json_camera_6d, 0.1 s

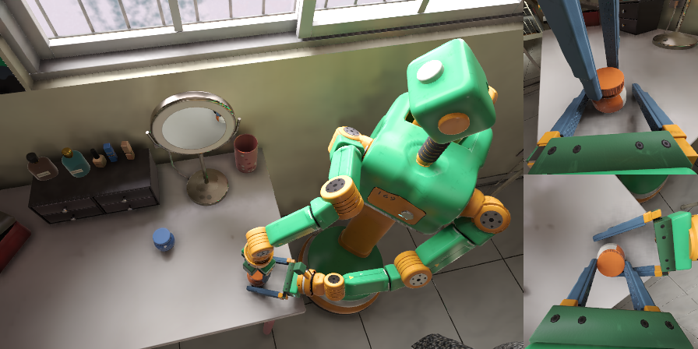R -13 269 933, -4 53 85, 75 58 -33, 49. L -17 285 972, -91 -3 42, 27 -81 52, 80. Camera 987, 3 -53 -85
{"right": {"position": [-0.013, 0.269, 0.933], "rotation": [0.663, -0.623, 0.415, 0.748, 0.578, -0.326], "gripper": 0.049}, "left": {"position": [-0.017, 0.285, 0.972], "rotation": [-0.320, -0.581, -0.748, 0.267, -0.813, 0.518], "gripper": 0.080}}

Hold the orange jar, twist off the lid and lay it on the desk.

{"right": {"position": [-0.013, 0.269, 0.933], "rotation": [0.663, -0.624, 0.414, 0.748, 0.578, -0.327], "gripper": 0.038}, "left": {"position": [-0.018, 0.286, 0.972], "rotation": [-0.322, -0.580, -0.748, 0.266, -0.814, 0.517], "gripper": 0.074}}
